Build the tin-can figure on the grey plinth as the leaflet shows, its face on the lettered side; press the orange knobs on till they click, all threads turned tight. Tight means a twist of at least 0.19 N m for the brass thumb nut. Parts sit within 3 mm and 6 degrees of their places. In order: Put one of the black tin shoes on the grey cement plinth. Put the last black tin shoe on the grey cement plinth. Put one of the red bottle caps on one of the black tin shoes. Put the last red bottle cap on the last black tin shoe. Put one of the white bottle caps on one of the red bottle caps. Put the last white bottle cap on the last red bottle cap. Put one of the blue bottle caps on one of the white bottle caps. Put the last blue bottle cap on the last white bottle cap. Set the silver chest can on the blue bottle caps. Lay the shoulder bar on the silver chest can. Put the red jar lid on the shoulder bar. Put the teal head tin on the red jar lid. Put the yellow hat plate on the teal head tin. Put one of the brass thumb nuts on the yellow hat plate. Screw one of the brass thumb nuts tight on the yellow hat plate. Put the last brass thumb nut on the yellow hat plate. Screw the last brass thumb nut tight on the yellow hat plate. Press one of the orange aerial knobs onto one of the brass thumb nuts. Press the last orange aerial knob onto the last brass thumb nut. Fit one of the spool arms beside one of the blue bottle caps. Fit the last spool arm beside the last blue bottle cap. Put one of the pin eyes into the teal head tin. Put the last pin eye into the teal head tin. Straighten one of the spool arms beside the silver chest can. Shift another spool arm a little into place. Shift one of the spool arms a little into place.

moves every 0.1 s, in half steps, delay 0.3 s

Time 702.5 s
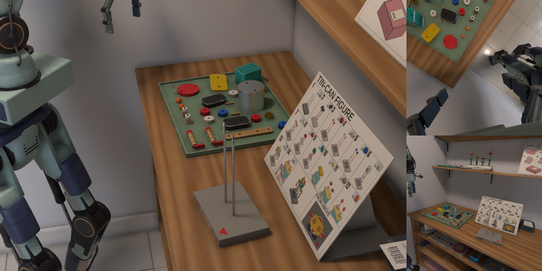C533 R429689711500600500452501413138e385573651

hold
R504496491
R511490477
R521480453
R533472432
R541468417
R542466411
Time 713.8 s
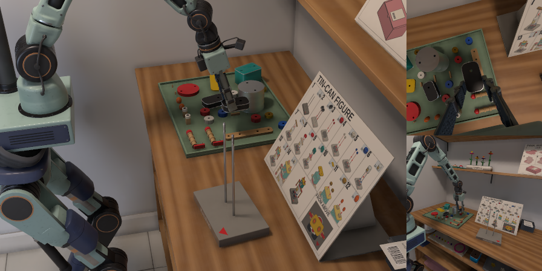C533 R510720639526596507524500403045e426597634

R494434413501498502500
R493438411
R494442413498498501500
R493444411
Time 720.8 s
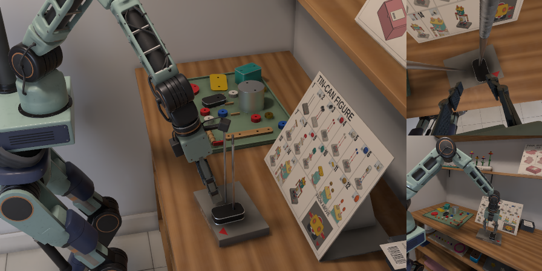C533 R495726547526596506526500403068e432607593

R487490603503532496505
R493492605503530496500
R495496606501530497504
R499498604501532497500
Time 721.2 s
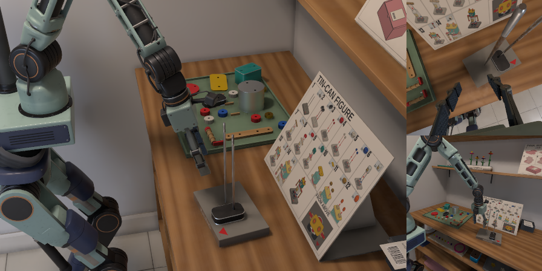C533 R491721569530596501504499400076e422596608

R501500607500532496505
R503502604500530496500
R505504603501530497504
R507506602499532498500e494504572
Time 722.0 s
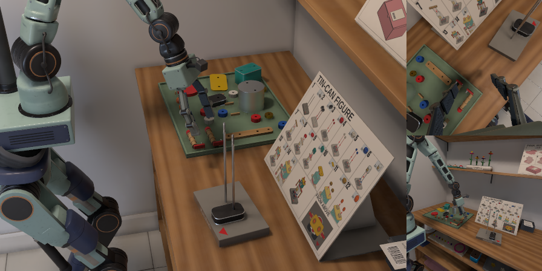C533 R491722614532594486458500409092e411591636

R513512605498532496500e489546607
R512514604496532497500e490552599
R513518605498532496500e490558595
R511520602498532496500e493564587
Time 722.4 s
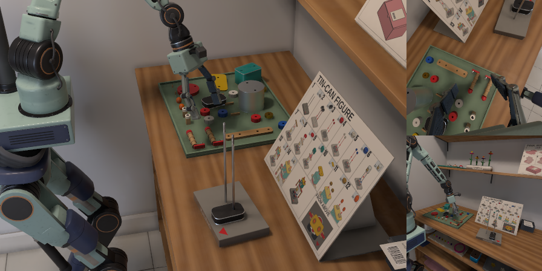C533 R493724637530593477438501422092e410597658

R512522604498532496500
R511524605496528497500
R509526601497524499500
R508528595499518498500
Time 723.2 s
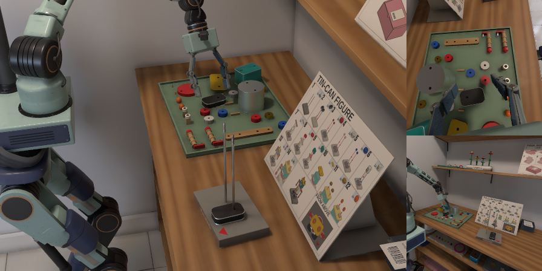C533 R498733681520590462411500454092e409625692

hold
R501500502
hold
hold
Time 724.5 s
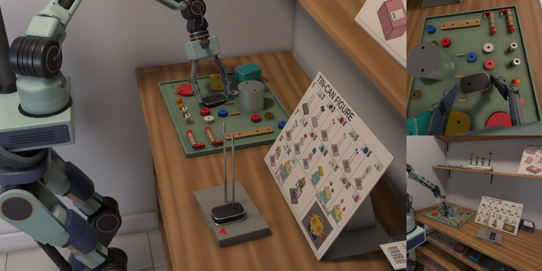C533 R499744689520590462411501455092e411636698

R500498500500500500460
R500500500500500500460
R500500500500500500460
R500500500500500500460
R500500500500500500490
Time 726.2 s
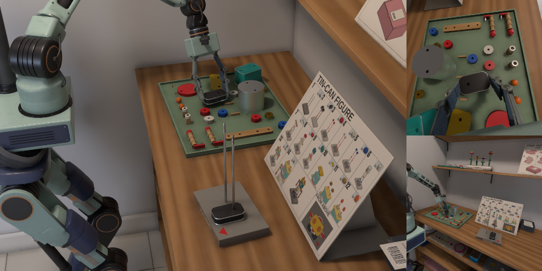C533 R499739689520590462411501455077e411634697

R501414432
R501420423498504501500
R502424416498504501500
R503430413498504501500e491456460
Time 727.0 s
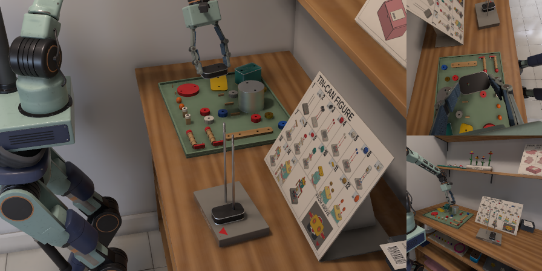C533 R499704663519590461409501458077e405609680

R503450400497504499500
R503452400498504501500
R502456394498504501500
R501462396500504500500
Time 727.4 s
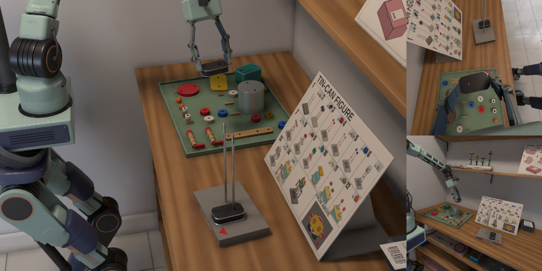C533 R499692642518590461408501460077e403601669

R501464396500504500500
R502466394497504499500
R502470389497504499500
R502476389
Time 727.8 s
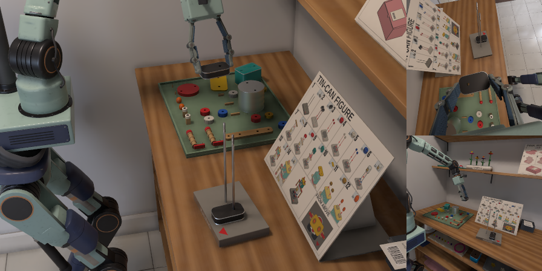C533 R500681617517590461407501463077e404595658

R503482391500504500500
R503488391
R503494386
R503500391499502498500
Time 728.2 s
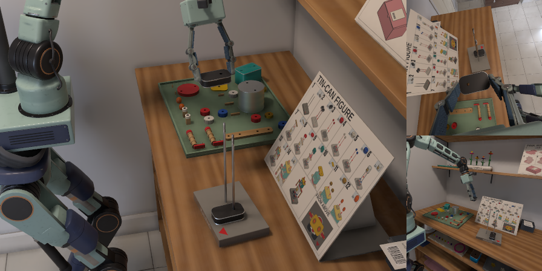C533 R500676593516590460406501465077e407593649

R502506398
R503514404497502499500
R501516428
R501514454
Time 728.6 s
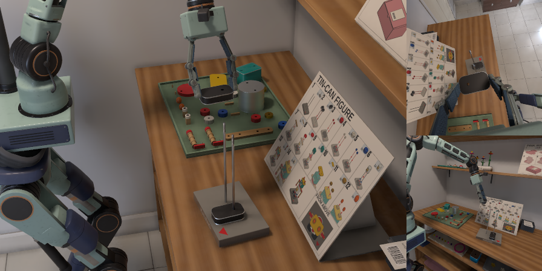C533 R500674572515590460406501467077e415593642

R501506479
hold
R501500502500500500500
hold
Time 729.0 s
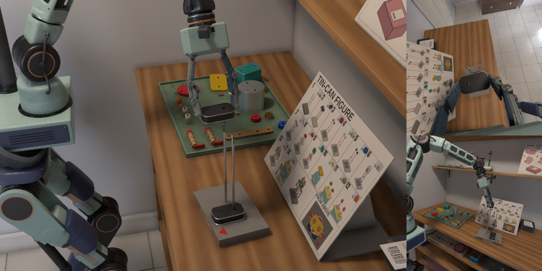C533 R500678555515590459405501468077e422596636

hold
R500504500
R500508500
R499512498
R499512498
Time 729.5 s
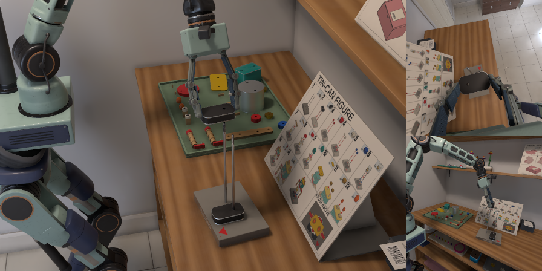C533 R501678555515590459405501468077e422596636

R498510501503500501500
R498510501
R500510500500500500500
R500510500
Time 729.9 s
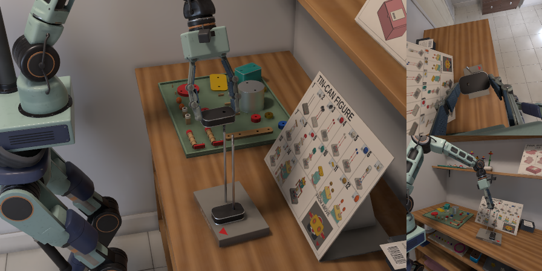C533 R501680555515590459405501468077e423596636

R501510502
R500510500
R500508500
R500508500
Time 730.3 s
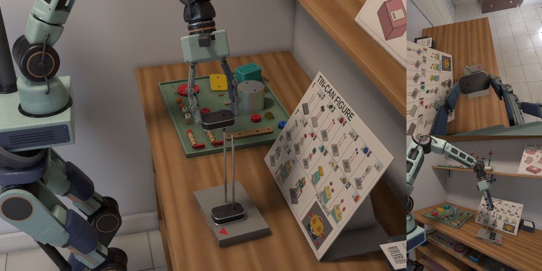C533 R500682555514590459405501468077e424596636

hold
hold
hold
R500514500
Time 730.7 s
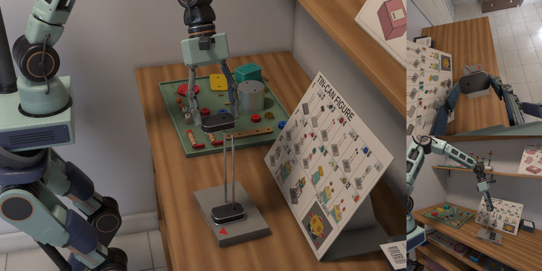C533 R500684555515590459405501468077e424597636

R500532500
R500554500e524516508
R500568500
R500578500
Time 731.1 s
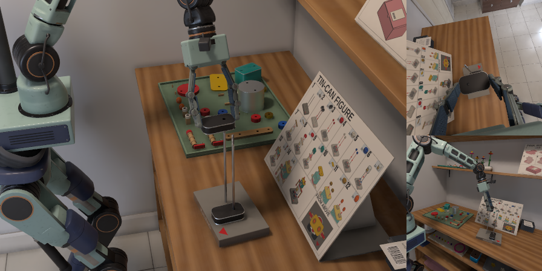C533 R500685555515590459405501468077e425597636

R500580500
R500582500
R498580501
R501580502
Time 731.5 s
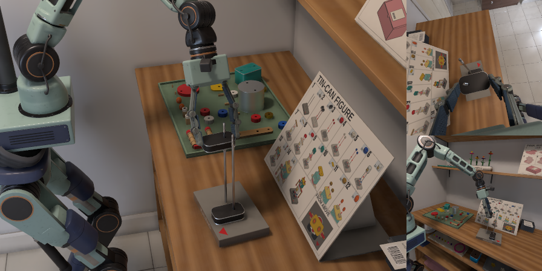C533 R501699555514590459405500468077e431601637

R501578502
R500580500
R498578501
R498572501
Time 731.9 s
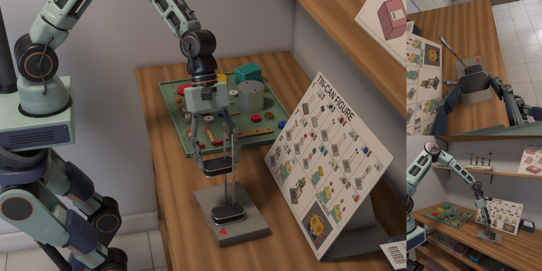C533 R501717555514590459405500468077e439607636

R501560502
R500548500
R500532500500500500513
R498514501
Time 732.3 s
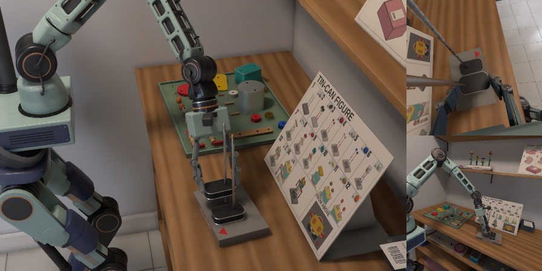C533 R501734555514590459405500468077e446614634

hold
R500500500
hold
hold
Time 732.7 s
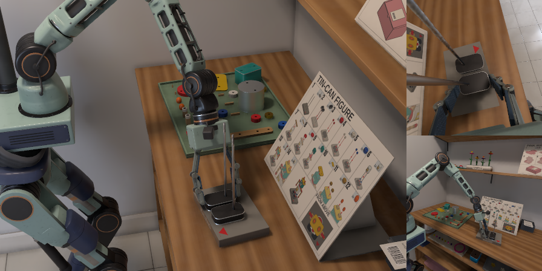C533 R501741555514590459405500468086e450618633

hold
R497482508
R495464516500498500493
R492440529500494500500
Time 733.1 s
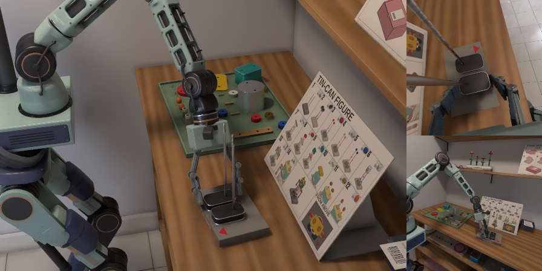C533 R501741555514590459405500468090e450618632

R490426539500488500488
R492426542500480500500
R496438540500474500495
R500446540500468500500
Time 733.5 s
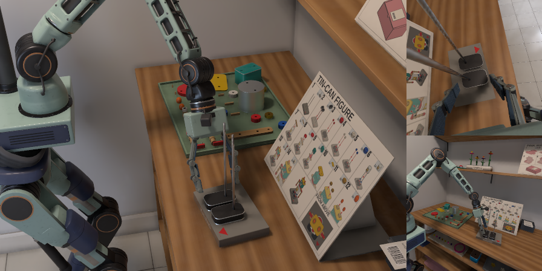C533 R500732560516590459406501465080e445613635

R501452542500464500495
R506454546501462502500
R508458547500464500496
R510466551500464500500
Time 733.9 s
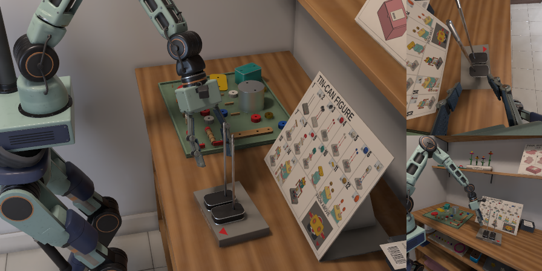C533 R499718569525590464416501446072e431601637

R512470554500462500495
R515476555500464500500
R518484558500464500495
R522492561500464500500
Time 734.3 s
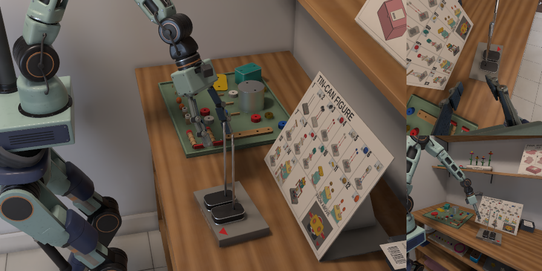C533 R501710580534590472435501424063e418593633

R522496561500464500495
R524502560502462499500
R524508560502462499496
R522514556500464500500
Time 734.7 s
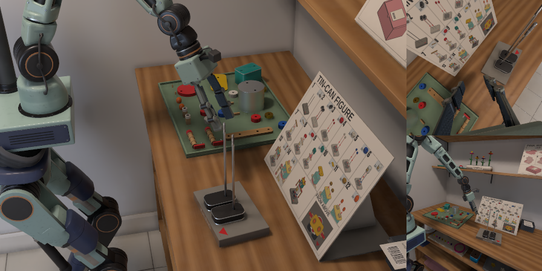C533 R505707592541589481458500409053e412590630

R524516560500462500500
R525520557502462499500
R524522555502462499500
R524524555502462499500
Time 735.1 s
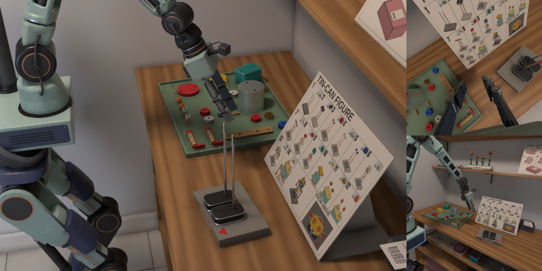C533 R509708603544589491481500402046e412590627

R524526555502462499497
R523526554502462499500
R522528552502464499500
R522530552500464500500e540522482
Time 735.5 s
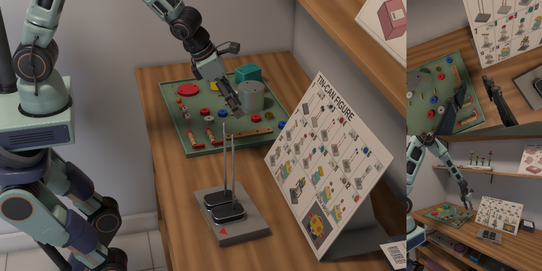C533 R515713617545589506513500401046e418593622

R522530552500462500500e541524484
R521530554502462499500e541528479
R519530551502464499500
R519530551502464499500
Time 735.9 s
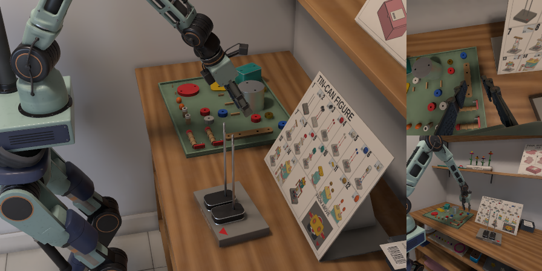C533 R519719627542589516536500407043e426597617

R519530551502464499500
R518530549501468497500
R517530552500470500500
R520530557500474500500
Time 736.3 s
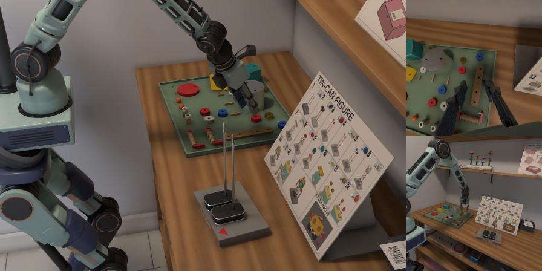C533 R524726640535589529564500423043e435603614

R520530562502480499500
R516526553502488499500
R510518537
R505508518499498498500
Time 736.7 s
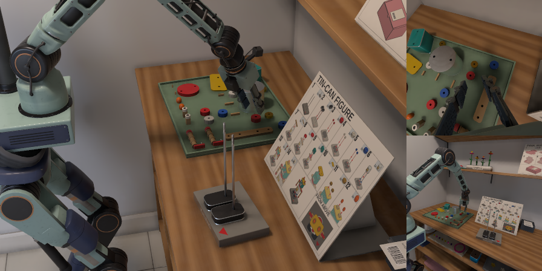C533 R529733651528589536578500438043e444611614

R503500505
hold
hold
R500512500
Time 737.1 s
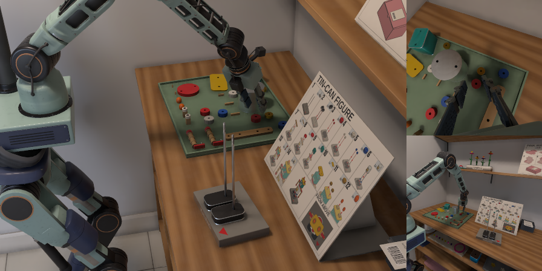C533 R531736658527589537581499442043e449616617

R501524497
R501534497
R499536498500502500500
R500530500
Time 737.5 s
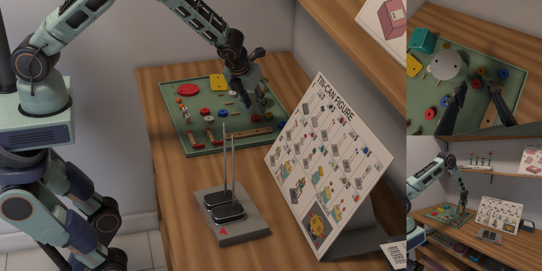C533 R531737658527589537581499441043e449616616

R500520500
hold
R500502500
R498500501500500500460
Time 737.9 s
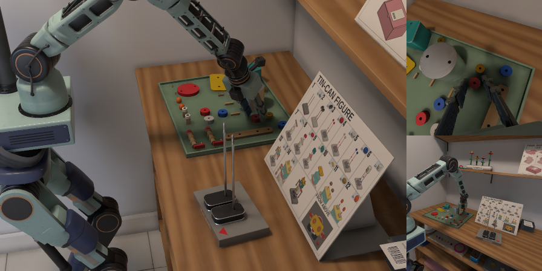C533 R531744658528589536580499441043e452620615

R498500501500500500460
R500500500500500500460
R500500500500500500468
hold
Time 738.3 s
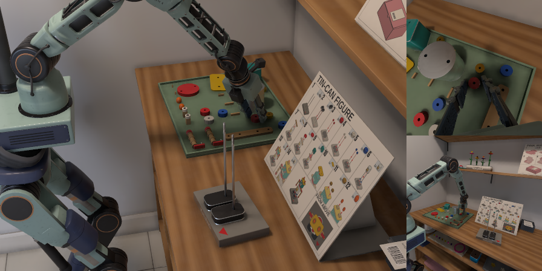C533 R531745658528589536580499441038e453621615

R500500500
hold
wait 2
R500482500
R499462498
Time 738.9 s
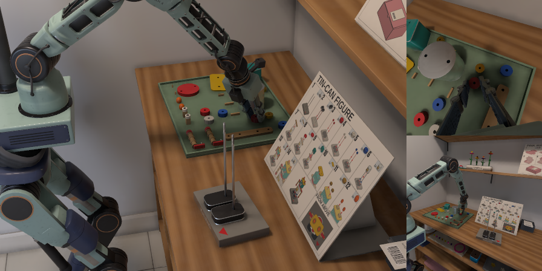C533 R531745658528589536580499441029e453621615

R497436486500502500500
R494418470501506502500
R492412448501512502500
R487416435500518500500
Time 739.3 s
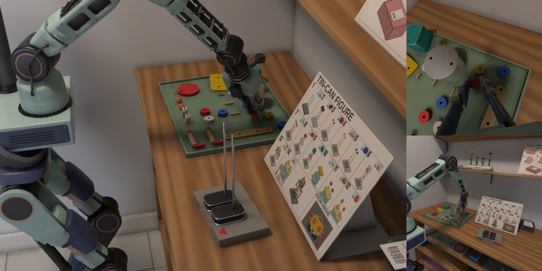C533 R531740657528589536580499440029e451618615

R487426426500522500500
R484432421501524502500
R484438416501524502500
R484440412498524501500
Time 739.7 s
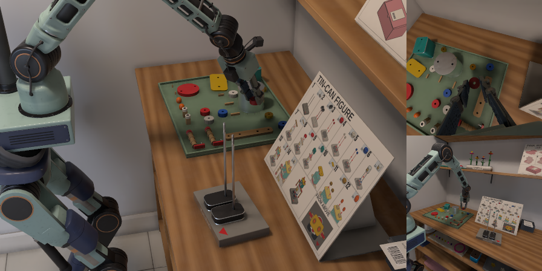C533 R528721646532589533573499432029e440607614

R483444410498524501500
R483446410501524502500
R483448405500524500500
R481452406500524500500
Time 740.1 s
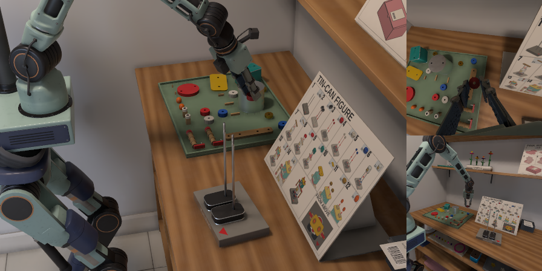C533 R525708627537589527560499420029e427598612

R481454406498524501500
R483456405498524501500
R482458404498524501500
R481460402500524500500
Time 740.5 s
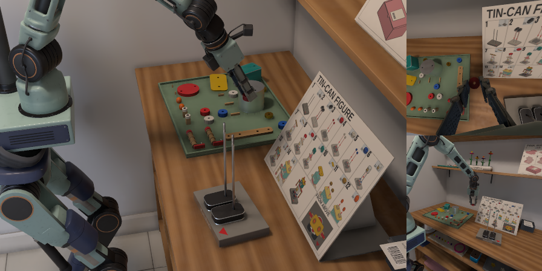C533 R520696607542589521544500410029e417593610

R481462402500524500500
R481464402500524500500
R481464400500526500500
R481466400500524500500
